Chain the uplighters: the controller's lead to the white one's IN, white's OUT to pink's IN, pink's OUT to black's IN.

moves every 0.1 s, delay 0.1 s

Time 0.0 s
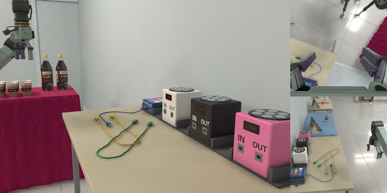C510 R355511558500600500429500571120e311494624

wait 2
B500498500
B500495500
B500492500
B499490500
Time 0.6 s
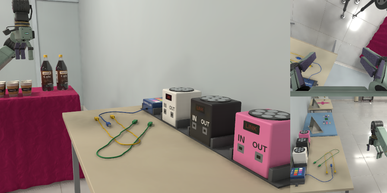C510 R356511557500600500429500571120e312494623

B499487500
B499485500
B499483500
B499481500
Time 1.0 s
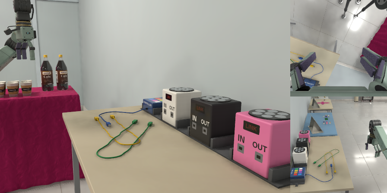C510 R359511553500600500429500571120e315494620

B499478500
B499476500
B499474500
B499472500
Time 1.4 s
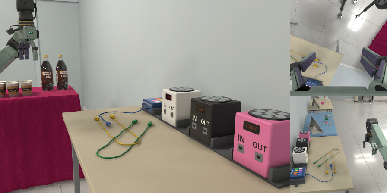C510 R366511546500600500429500571120e322494613

B499469500
B498468500
B498466500
B498465500
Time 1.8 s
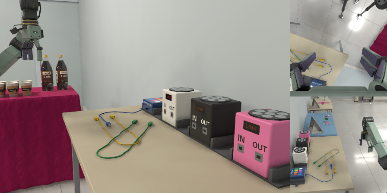C510 R375511536500600500429500571120e330494603

B498464500
B498461501
B498459500
B498459500
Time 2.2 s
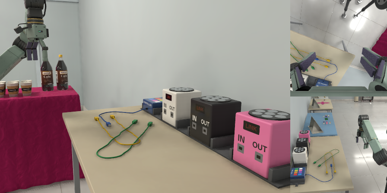C510 R385511524500600500429500571120e341494592

B498458500
B498457500
B498456500
B498455500
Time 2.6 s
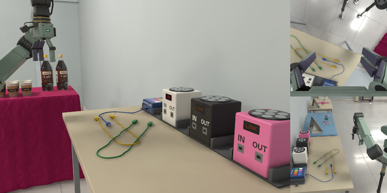C510 R398511511500600500429500571120e353494578

B498454500
B498454500
B498453501
B498453501
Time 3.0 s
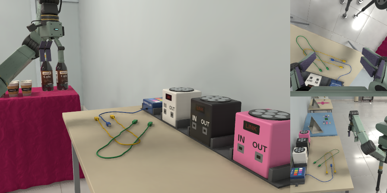C510 R411511496500600500429500571120e366494564

B498453500
B497453500
B497454500
B498453500
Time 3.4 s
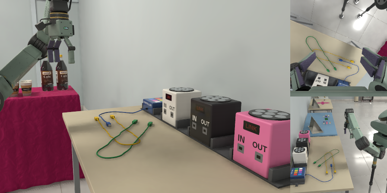C510 R425511482500600500429500571120e379494549

B498454500
B498455500
B498455500
B498456500
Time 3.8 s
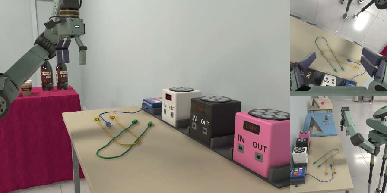C510 R438511467500600500429500571120e393494535

B498456500
B498457500
B498459500
B498460500
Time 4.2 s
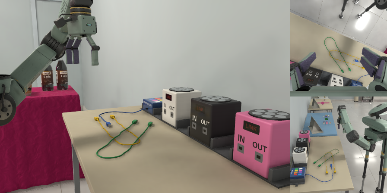C510 R450511454500600500429500571120e405494521

B498462500
B498463500
B498465500
B498467500
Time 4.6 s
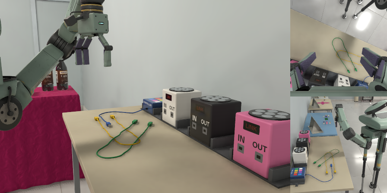C510 R461511441500600500429500571120e417494509

B499468500
B499470500
B499473500
B499475501
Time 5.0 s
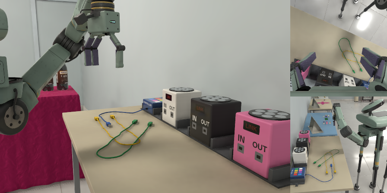C510 R471511432500600500429500571120e426494498

B499476501
B499478500
B499480499
B499483500
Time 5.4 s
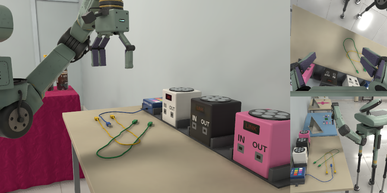C510 R477511424500600500429500570120e433494491

B499486500
B499488500
B499490500
B500493500
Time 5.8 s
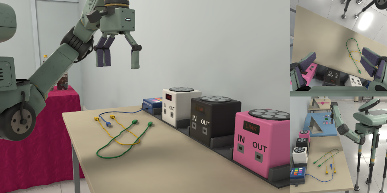C510 R481511420500600500429500571120e437494486

B500496500
hold
hold
hold
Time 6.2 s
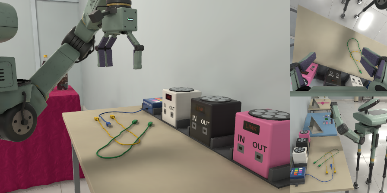C510 R482511419500600500429500570120e438494485

hold
hold
R497505511500496500492
R494511525499492501475
R490518540498488501500
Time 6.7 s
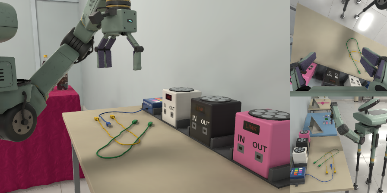C510 R481512422500600500426500568118e437494486

R488522551498484502463e461523530
R486525557498482502500e453524529
R486525558498482502462e449522524
R486526559498481501500e441515516
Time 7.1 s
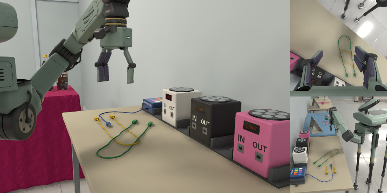C510 R476522444498600496413500549085e422504498

R486525559498482501462e440510508
R486525559498481501500e443509503
R486525557498482501469e449506498
R486526560498481501500e455510498
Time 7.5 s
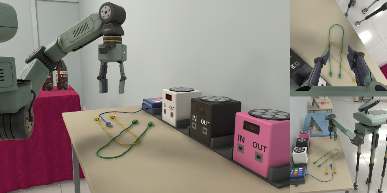C510 R470533469498600491403500523049e397510503

R486526559498481500486e460505494
R486526559498481500500e465506494
R486525559499482500500e473510496
R487524556499483500500e482515500
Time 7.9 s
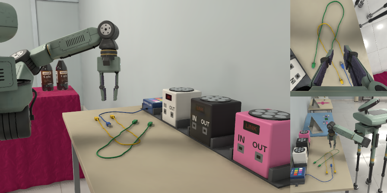C510 R463544494501599487400500495030e379514501

R488524554499483500500e486515501
R490522548499485500500e489511500
R491520542499486499500e491499496
R493519535499489499500e493496496
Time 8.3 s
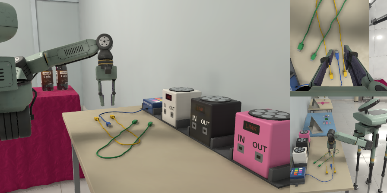C510 R458554515504599484404500472030e373520501

R494519529500491500500
R497520521500494500500
R499519513500496500500
R500515506501498499500
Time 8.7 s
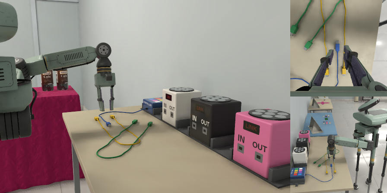C510 R455563526506598483408499461030e371521500

R500511501
R500506499
R500502500
hold
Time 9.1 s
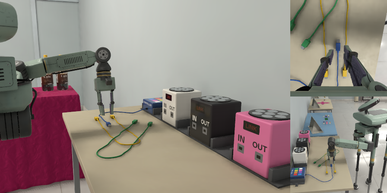C510 R455567527507598484408500460030e370523501

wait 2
R501508500
R502516500500501501500
R502521500
R501520500500501500500
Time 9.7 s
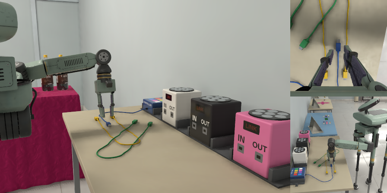C510 R456570527507599484408500460030e370525501

R500517500
R500512500
hold
R500502500
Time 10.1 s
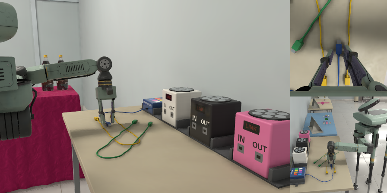C510 R456577527507599484408500461030e369528502

hold
R500500500500500500470
hold
hold
hold
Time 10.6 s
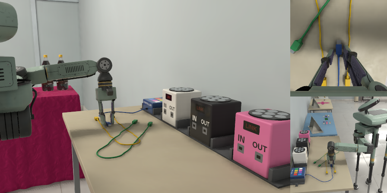C510 R456578527507599484408500461024e369529502

hold
hold
hold
hold
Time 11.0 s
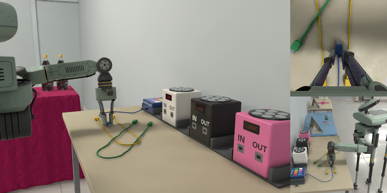C510 R456578527507599484408500461016e369529502

hold
hold
R500489503500499500500
R499476505500498500500
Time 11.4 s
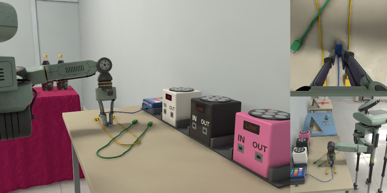C510 R456578527507599484408500461016e369529502

R499462507500497500500
R500454510500496500500
R505451514499493500500
R511453519499490500500
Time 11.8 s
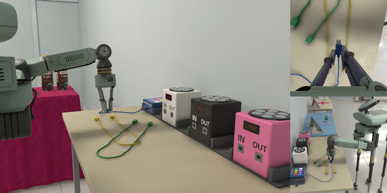C510 R456561531508598484410500456016e372522501

R523463526499486500500
R535473532499481499500
R544487535499477499500
R547498533500475498500
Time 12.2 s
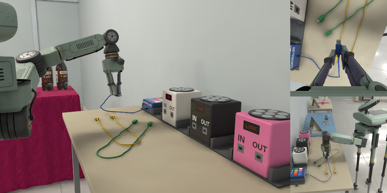C510 R467546543512598483423499437016e386514503

R547506523500471498500
R542510510500468498500
R535514495500466497500
R527517481500467497500
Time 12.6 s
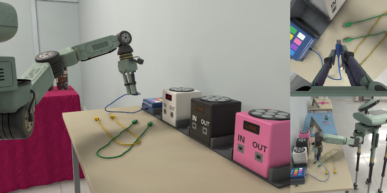C510 R485548550520597489456499410016e404514505

R520518472500468497500e477503500
R517518467500468497500e477502499
R515518468500472497500e483502499
R515518471500475497500e491507502
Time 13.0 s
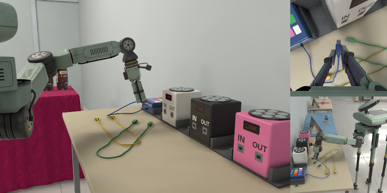C510 R494556539526596501502500400016e397515504

R517517477500479497500e501507503
R518516483500482498500
R518515488500486499500
R516511493500491499500
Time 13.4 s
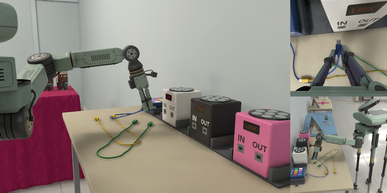C510 R501563530528596509531500405016e396516505

R511509497500494499500
R508506498500496499500
R504503499
hold
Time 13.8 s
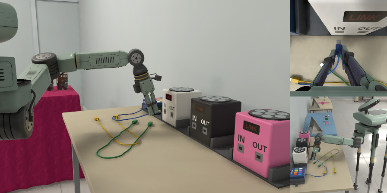C510 R506566528528595512539500408016e400516505

hold
R500500500
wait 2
R501500500500500501500
R503500501499500502500
R505500501498500503500
